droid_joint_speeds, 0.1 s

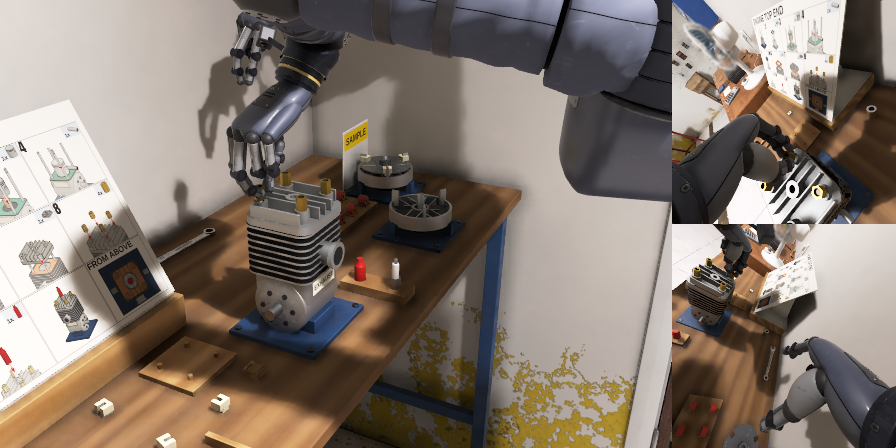R joints 107 57 -112 75 130 -60 -55, 600 -327 1092, 0 0 -100, 48 88 0, 96, tips 15 -12 123, 24 104 125, 7 106 125, -10 40 66, -21 39 59. L joints 100 1 -110 90 79 -100 144, 505 -3 1020, 0 0 -100, -55 -84 0, 6, tips 15 -36 124, 24 -58 126, 6 -55 125, -10 -40 64, -21 -39 57. Torso joints 759. Base. Camera 176 841 1380, 24 -88 -42, -97 -25 -1

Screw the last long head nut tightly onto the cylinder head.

[-0.02, 0.00, 0.00, 0.00, 0.00, 0.02, -0.01, 0.00, 0.000, 0.000, 0.000, 0.000, 0.000, 0.000, 0.000, 0.000, 0.000, 0.000, 0.000, 0.000, 0.000, 0.000, 0.000, 0.28, 0.49, -0.28, 0.96, -0.82, 1.02, -1.30, 1.00, 0.000, 0.000, 0.000, 0.000, 0.000, 0.000, 0.000, 0.000, 0.000, 0.000, 0.000, 0.000, 0.000, 0.000, 0.000, 0.010, 0.000, 0.000, 0.00]
